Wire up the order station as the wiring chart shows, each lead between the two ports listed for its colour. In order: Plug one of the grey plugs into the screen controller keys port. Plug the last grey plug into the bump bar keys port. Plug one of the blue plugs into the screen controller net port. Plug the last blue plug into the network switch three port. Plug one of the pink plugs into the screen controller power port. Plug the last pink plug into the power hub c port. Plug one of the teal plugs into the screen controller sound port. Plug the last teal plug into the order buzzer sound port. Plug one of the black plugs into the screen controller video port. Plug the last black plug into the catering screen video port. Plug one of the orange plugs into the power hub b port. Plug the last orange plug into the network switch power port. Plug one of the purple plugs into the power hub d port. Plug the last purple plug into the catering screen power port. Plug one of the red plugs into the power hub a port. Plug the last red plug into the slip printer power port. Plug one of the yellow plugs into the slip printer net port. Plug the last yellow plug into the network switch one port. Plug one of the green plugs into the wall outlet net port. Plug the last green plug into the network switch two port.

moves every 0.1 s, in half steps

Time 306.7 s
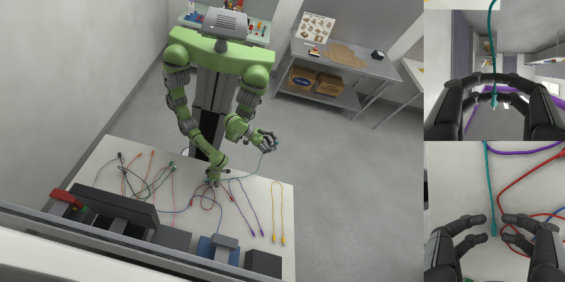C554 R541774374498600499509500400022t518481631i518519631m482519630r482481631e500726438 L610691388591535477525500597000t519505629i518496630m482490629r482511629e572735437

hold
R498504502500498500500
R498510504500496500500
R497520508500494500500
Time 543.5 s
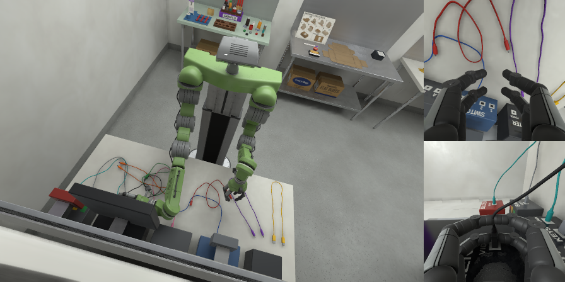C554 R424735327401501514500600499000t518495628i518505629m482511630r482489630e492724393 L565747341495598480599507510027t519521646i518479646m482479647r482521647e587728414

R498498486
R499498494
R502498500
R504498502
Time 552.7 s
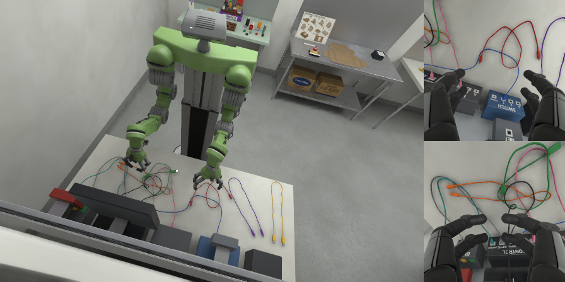C554 R435742374488598486589505454022t518481631i518519631m482519631r482481630e456719449 L530732349495598482600506507101t519559646i518442646m482442646r482558647e550711423

R442532530507588493500e486496496 L521528488504506496500t500495500i500513500m500513500r500488500
R442532530505588492500e485498494 L523532489506508497500t500494500i500513496m500513497r500488498
R444534530503588490500e482500498 L523534489506508499500t500493500i500513492m500512492r500488494
R442532530501588490500e480500498 L526534487506508497500t500492500i500513486m500513486r500487488
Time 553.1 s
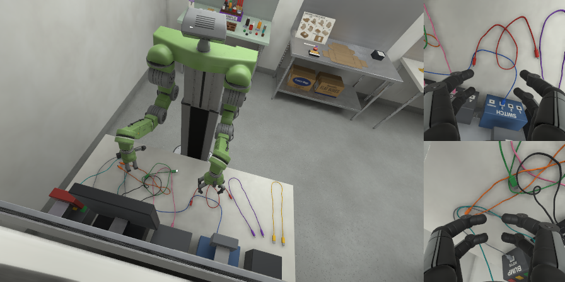C554 R423749380489599498544503410022t518481631i518519631m482519631r482481630e452718449 L535739346496599487600504502077t519551646i518459643m482458643r482543644e551713421

R442532530499588490500e480502500 L526534487506506497500t500491498i500512488m500512487r500487486
R444532530497588492500e479500504 L523532489504506496500t500491495i500511492m500511492r500489490
R447536528497586492500e481504506 L523530491504508496500t500491491i500511497m500511497r500490495
R453540525497580494500e483512506 L521528490504506496500t500490488i500506499m500510499r500490499e503500488
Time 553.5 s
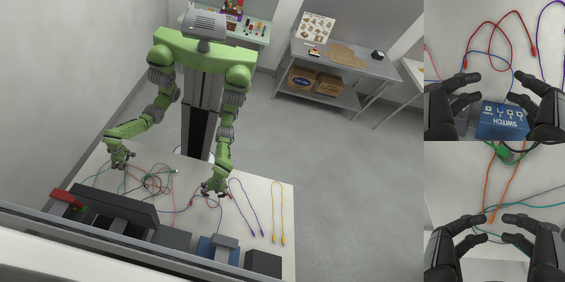C554 R411757386496600501481501402022t518481631i518519631m482519631r482481630e448718450 L540746343498600492600502497051t519540642i518473631m482473631r482528631e552715418

R470548517496550496500e491522507 L517522490504504496500t500488489i500505500m500506500r500494500e503494492
R487552511 L513518493502504498500t500490493i500505500m500505500r500495500
R497542506 L508510497t500492497r500496500
R500528502500500502500 L506506499500502500500t500494500
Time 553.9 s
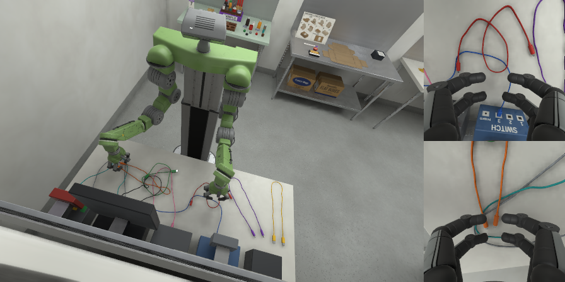C554 R407767389499600501460500408022t518481631i518519631m482519631r482481630e447723451 L543750341499600494600500494032t519527631i518479631m482480631r482521631e552715417

Lt500495500
L502500502t500497499i500502499m500502499r500498499
R502500502 Lt500494497i500509496m500509496r500491496
Lt500499500i500501500m500501500r500499500
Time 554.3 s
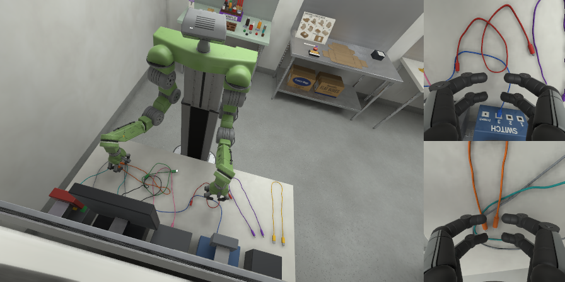C554 R406769388498600501460500408022t518481631i518519631m482519631r482481630e447725452 L543751341499600495600500494023t519521630i518483630m482483630r482517630e553715416

Lt500496499i500505498m500505498r500495498
R500504498498504498500 Lt500500502i500496502m500495502r500505502
R500512496497510494500 Lr500504501
R499522490493518487500
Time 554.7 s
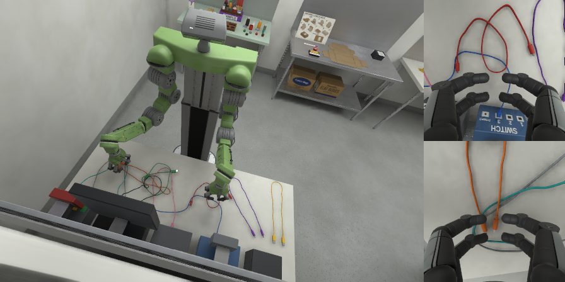C554 R407770388501600500457500410022t518481631i518519631m482519631r482481630e447725451 L543751341499600494600500494020t519519631i518483630m482483630r482517630e552715416

R500532486490524485500
R501536488491518487500 Li500499500
R501534494495510493500
R498526496498500498500
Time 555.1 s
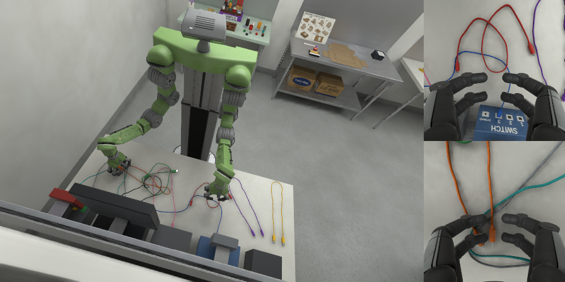C554 R407778385509599494446500416022t518481631i518519631m482519631r482481630e445730451 L543751341499600494600500494022t519520631i518481630m482481631r482519630e553715416

R497518494500492500500
R495508491500484500500
R495506489498480500500
R493506487498480500500
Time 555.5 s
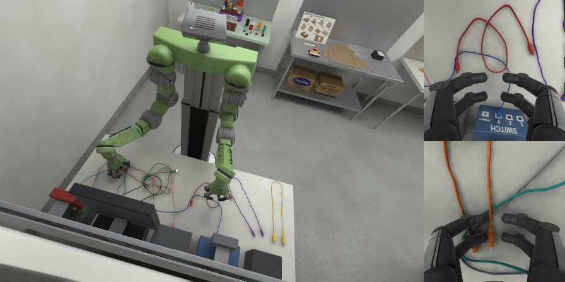C554 R406780383510599495454500411022t518481631i518519631m482519631r482481630e443730448 L543751341499600494600500494023t519520631i518481630m482481631r482519630e553715416

R493504489500482502500
R495500493500486502500r500500501
R498500496498492500500
R500498498498496500500
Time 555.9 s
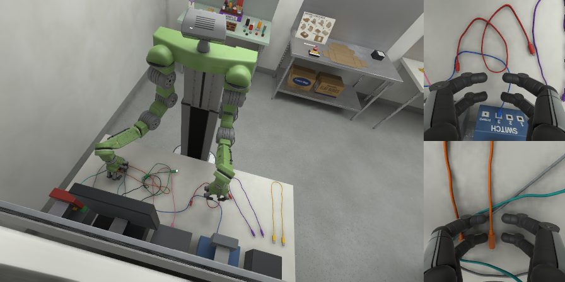C554 R405781381510599496463500407022t518481631i518519631m482519630r482481630e442729446 L543751341499600494600500494023t519520631i518481630m482481631r482519630e552715416

hold
hold
hold
R502500504502500504500t500503500i500497500m500497500r500503500
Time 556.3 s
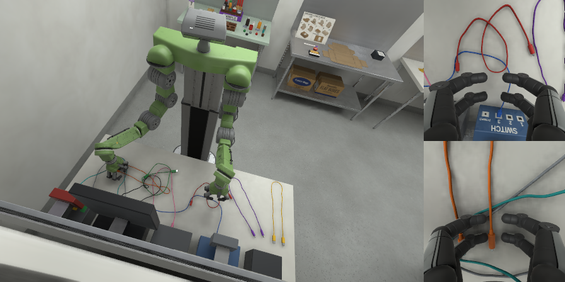C554 R405781381510599496464500407022t518481631i518519631m482519630r482481631e442729446 L543751341499600494600500494023t519520631i518481630m482481631r482519630e552715416

R501502506503500508500t500505500i500495500m500495500r500505500
R502500504i500495500r500505500
R502498502502500502500t500503500i500495500m500495500r500505500
R504488500502498504500t500503500i500495500m500495500r500505500
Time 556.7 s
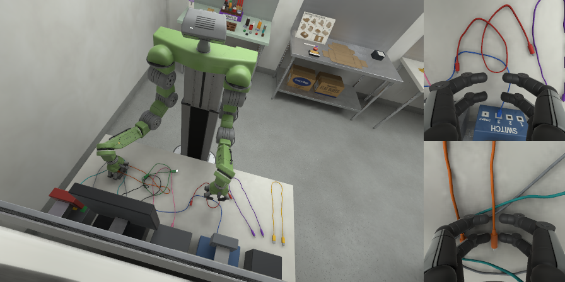C554 R405781381506600498464500407012t518486631i518514631m482514630r482486631e443729447 L543751341499600494600500494023t519520631i518481630m482481631r482519630e552715416

R506476499503496508500t500503500i500495500m500495500r500505500
R510460497503494512500t500503500i500495500m500500499r500501500
R512450499504492515500t500504500i500495500m500501499r500500499
R512454499505492513500t500504500i500495500
